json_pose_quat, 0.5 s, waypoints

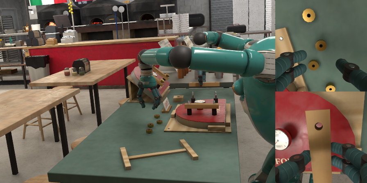R 353 -173 150, 0 10 -100, 0 -100 -10, 24, tips 0 -21 145, 12 20 147, -12 20 146. L 579 104 104, 0 0 -100, 97 -26 0, 44, tips 0 31 146, 12 -30 147, -12 -30 147. Base. Camera 191 1558 522, 28 -93 -22, -96 -27 -8
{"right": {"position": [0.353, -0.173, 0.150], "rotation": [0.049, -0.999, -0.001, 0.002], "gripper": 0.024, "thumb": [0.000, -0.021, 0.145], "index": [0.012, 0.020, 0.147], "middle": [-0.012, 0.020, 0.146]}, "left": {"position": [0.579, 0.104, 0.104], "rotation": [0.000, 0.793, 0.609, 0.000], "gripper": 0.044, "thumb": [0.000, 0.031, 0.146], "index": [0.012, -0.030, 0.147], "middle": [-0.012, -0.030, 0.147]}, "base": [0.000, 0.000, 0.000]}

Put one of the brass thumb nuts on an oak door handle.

{"right": {"position": [0.354, -0.151, 0.125], "rotation": [0.035, -0.999, 0.003, 0.002], "gripper": 0.009, "thumb": [0.000, -0.001, 0.137], "index": [0.012, 0.003, 0.141], "middle": [-0.012, 0.004, 0.140]}, "left": {"position": [0.578, 0.104, 0.027], "gripper": 0.045, "thumb": [0.000, 0.032, 0.146], "index": [0.012, -0.031, 0.147], "middle": [-0.012, -0.031, 0.147]}}
